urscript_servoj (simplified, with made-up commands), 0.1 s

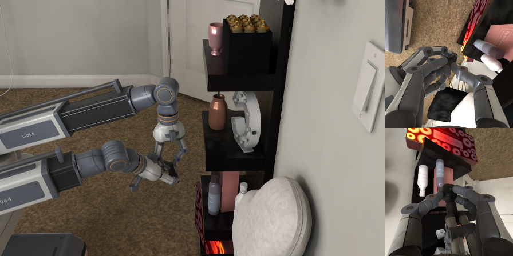R joints -16 100 45 21 -55 -117, 633 73 208, 58 47 -66, -63 78 1, 18, tips 0 -18 145, 12 15 145, -12 18 146. L joints -8 110 198 2 -108 -152, 634 84 254, 2 -4 -100, 94 34 1, 7, tips 0 11 144, 12 -11 145, -12 -15 147. Torso joints 186. Camera 677 -922 967, 2 86 -50, 100 -2 0
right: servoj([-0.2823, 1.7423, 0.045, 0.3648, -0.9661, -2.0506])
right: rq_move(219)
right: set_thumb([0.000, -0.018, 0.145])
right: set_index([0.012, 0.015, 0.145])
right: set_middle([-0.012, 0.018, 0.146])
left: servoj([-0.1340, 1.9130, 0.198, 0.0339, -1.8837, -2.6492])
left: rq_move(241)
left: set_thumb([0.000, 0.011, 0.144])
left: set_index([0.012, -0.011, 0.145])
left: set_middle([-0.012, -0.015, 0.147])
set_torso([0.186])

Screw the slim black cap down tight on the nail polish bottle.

right: servoj([-0.2828, 1.7414, 0.046, 0.3677, -0.9664, -2.0600])
right: rq_move(248)
right: set_thumb([0.000, -0.015, 0.143])
right: set_index([0.012, 0.013, 0.144])
right: set_middle([-0.012, 0.015, 0.145])
left: servoj([-0.1346, 1.9131, 0.199, 0.0362, -1.8860, -2.6496])
left: rq_move(255)
left: set_thumb([0.000, -0.009, 0.134])
left: set_index([0.012, 0.004, 0.138])
left: set_middle([-0.012, 0.005, 0.138])
